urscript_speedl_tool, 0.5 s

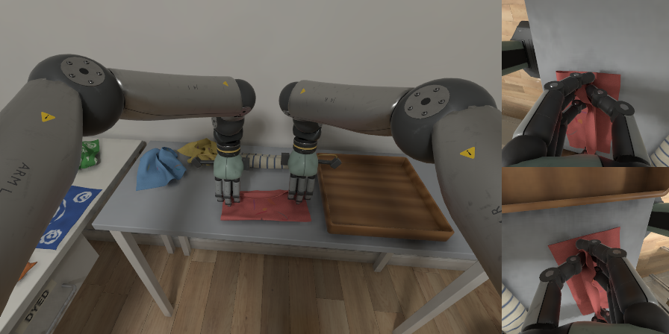R 136 523 475, -1 98 -21, -9 -21 -97, 0, tips 0 -4 144, 23 -4 143, 0 10 150, -23 -1 144. L -60 522 464, -3 98 -20, 9 20 97, 0, tips 0 9 145, 23 4 144, 0 -8 149, -23 6 144. Base. Camera 551, 0 66 75, 100 0 0

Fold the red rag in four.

speedl(in_tool([-0.001, 0.021, -0.020, 0.06, 0.00, 0.00]), a=5) # right
rq_move(255) # right
set_thumb([0.000, 0.000, 0.000]) # right
set_index([0.000, 0.000, 0.000]) # right
set_middle([0.000, 0.000, 0.000]) # right
set_ring([0.000, 0.000, 0.000]) # right
speedl(in_tool([-0.001, -0.017, -0.015, -0.06, 0.01, 0.00]), a=5) # left
rq_move(255) # left
set_thumb([0.000, 0.000, 0.000]) # left
set_index([0.000, 0.000, 0.000]) # left
set_middle([0.000, 0.000, 0.000]) # left
set_ring([0.000, 0.000, 0.000]) # left
set_base([0.000, 0.000, 0.000])
